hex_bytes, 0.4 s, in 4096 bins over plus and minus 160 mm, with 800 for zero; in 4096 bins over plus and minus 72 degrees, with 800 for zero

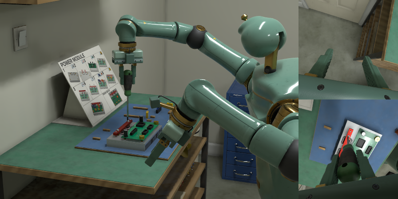R -80 482 1864, 0 100 -2, 96 0 29, 33. L 15 519 1220, -54 83 13, 24 1 97, 60. Camera 702, 0 29 96, 100 -1 0

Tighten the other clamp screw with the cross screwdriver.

80481D80E812805B1BC16800801800800800800739
